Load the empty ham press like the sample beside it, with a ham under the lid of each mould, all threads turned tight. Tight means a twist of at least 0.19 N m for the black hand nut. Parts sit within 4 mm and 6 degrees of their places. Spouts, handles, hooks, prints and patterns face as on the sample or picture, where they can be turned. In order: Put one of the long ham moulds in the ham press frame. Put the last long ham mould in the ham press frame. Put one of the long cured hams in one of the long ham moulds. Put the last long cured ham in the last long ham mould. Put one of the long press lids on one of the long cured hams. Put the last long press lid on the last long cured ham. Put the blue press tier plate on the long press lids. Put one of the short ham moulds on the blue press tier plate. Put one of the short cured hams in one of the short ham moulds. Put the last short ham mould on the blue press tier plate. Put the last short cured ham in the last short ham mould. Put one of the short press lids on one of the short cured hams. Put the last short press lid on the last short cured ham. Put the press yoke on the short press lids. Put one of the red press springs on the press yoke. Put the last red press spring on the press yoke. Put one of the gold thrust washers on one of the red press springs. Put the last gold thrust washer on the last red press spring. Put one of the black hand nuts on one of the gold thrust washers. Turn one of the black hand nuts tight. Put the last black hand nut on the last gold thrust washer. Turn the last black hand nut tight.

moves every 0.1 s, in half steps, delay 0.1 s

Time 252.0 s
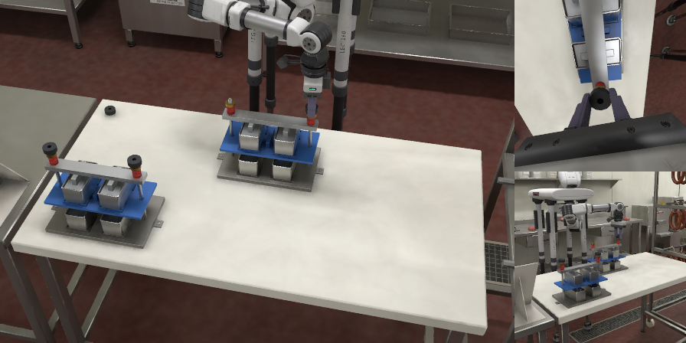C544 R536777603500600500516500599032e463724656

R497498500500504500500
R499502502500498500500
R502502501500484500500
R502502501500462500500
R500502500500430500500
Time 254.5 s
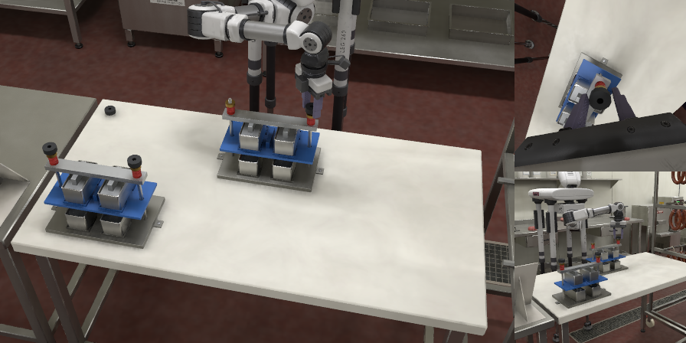C544 R535777603500600500557500418042e461737651

R500500500500382500500e502494501
R500500500500382500500e500500500
R498500499500386500500e500508497
R500500500500394500500e502494501
R500500500500408500500
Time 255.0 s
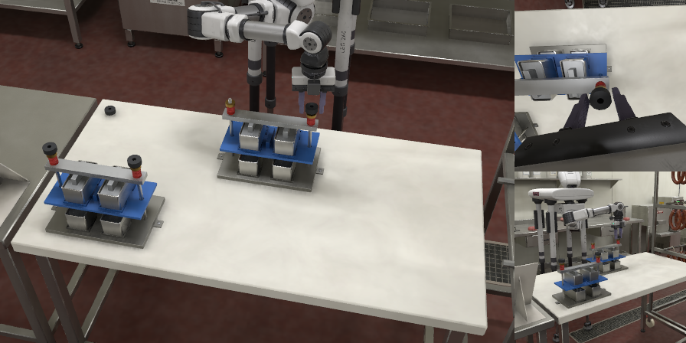C544 R535777603500600499600500499042e461737651

R500500500500444500500
R500502500500478500500
hold
R500498500500500500480
hold
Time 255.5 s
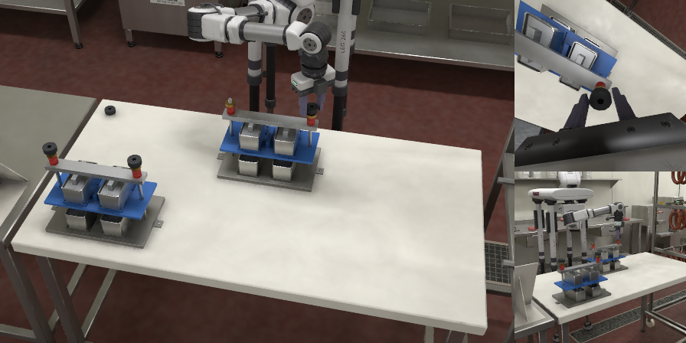C544 R535777603500600500586500550042e461738651

R500500500
hold
hold
hold
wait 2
R500500500499526502500
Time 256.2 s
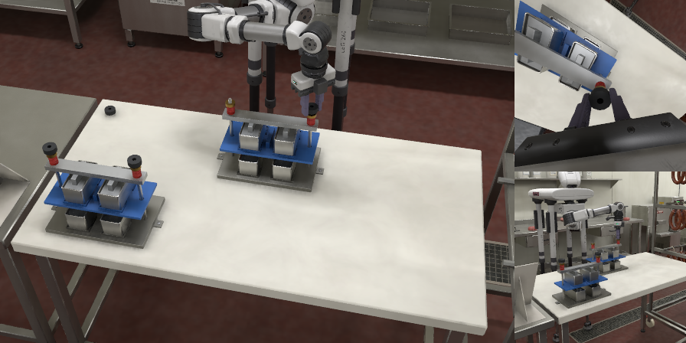C544 R535777603500600500587500550033e461738651

R500500500500554500500
R500500500500584500500
R498500499500602500500e504456518
R498500499500612500500
R498500499500616500500e505472511
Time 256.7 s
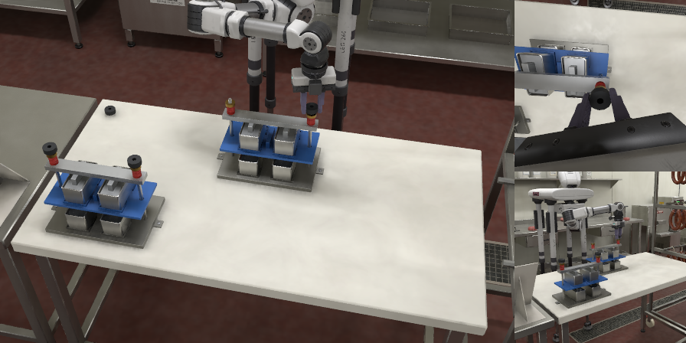C544 R535777603500600499600500499033e461732653

R500500500500616500500e500492503
R500500500500616500500e500504497
R500500500500614500500e500500500
R500500500500614500500e501490506
R498500499500616500500e500496503
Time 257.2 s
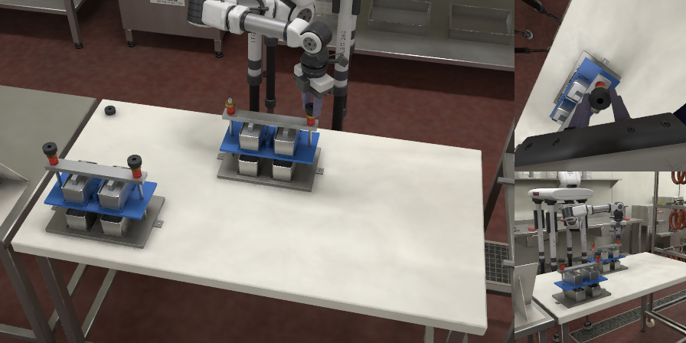C544 R535777603500600500550500414033e462728654

R498500499500616500500e499498502
R500500500500616500500e498504499
R500500500500616500500e499496502
R500500500500616500500e497502500
R498500499498614499500e499500502
